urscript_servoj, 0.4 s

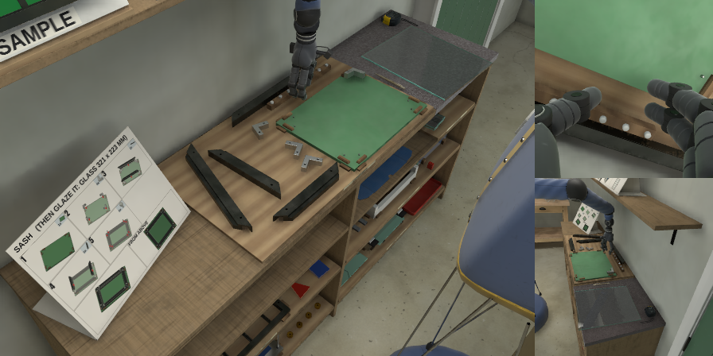R joints 101 45 -125 90 -63 8 35, 814 -404 94, -1 -1 -100, -16 99 0, 51, tips 0 -38 177, 15 36 178, -15 36 178. Torso joints 829. Base. Camera 162 823 1124, 37 -58 -73, -84 -54 0
servoj([1.7641, 0.7784, -2.1839, 1.5651, -1.1057, 0.1351, 0.6157])
rq_move(169)
set_thumb([0.000, -0.038, 0.177])
set_index([0.015, 0.036, 0.178])
set_middle([-0.015, 0.036, 0.178])
set_torso([0.829])
set_base([0.000, 0.000, 0.0000])

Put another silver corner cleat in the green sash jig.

servoj([1.7727, 0.6509, -2.2177, 1.5460, -1.0505, 0.1705, 0.0251])
set_thumb([0.000, -0.037, 0.177])
